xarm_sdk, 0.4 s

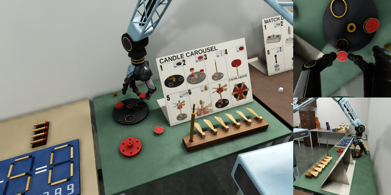R 726 345 63, 0 0 -100, 73 69 0, 32, tips 0 -29 175, 30 99 175, 0 27 178, -30 99 175. Camera -7 419 653, 76 -9 -64, -20 -97 -10
arm.set_servo_cartesian([725.6, 345.3, 63.0, -179.8, 0.1, 133.3])
arm.set_gripper_position(180)
arm.move_thumb(0.0, -28.8, 175.5)
arm.move_index(30.3, 99.2, 175.0)
arm.move_middle(0.0, 26.8, 177.9)
arm.move_ring(-30.3, 99.2, 175.0)

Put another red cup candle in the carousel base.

arm.set_servo_cartesian([705.1, 363.6, 55.8, -180.2, -0.2, 130.6])
arm.set_gripper_position(100)
arm.move_thumb(0.0, -17.6, 172.0)
arm.move_index(30.3, 98.9, 175.2)
arm.move_middle(0.0, 9.4, 172.2)
arm.move_ring(-30.3, 98.9, 175.2)
